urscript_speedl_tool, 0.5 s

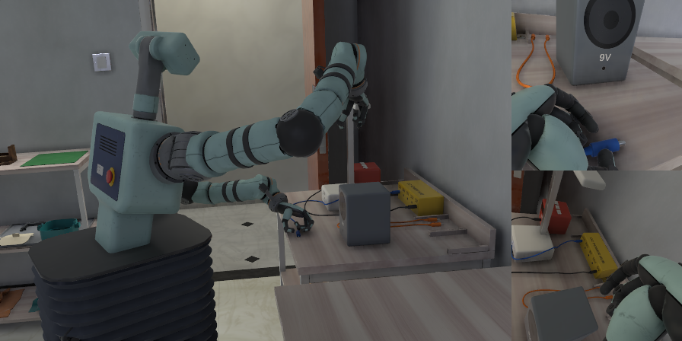R 228 244 1272, -25 96 13, 74 11 66, 37, tips 13 5 95, 12 73 96, 5 37 62. L 91 565 1373, -1 61 -79, -100 -1 1, 12, tips 14 -22 91, 15 -57 91, 5 -37 62. Base. Camera 574, -2 26 97, 100 6 0

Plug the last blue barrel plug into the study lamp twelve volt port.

speedl(in_tool([0.000, 0.000, 0.000, 0.00, 0.00, 0.00]), a=5) # right
rq_move(136) # right
set_thumb([0.000, 0.000, 0.000]) # right
set_index([0.000, 0.000, 0.000]) # right
set_middle([0.000, 0.000, 0.000]) # right
speedl(in_tool([-0.012, 0.000, 0.012, 0.00, 0.00, 0.00]), a=5) # left
rq_move(217) # left
set_thumb([0.000, 0.000, 0.000]) # left
set_index([0.000, 0.000, 0.000]) # left
set_middle([0.000, 0.000, 0.000]) # left
set_base([0.000, 0.000, 0.000])
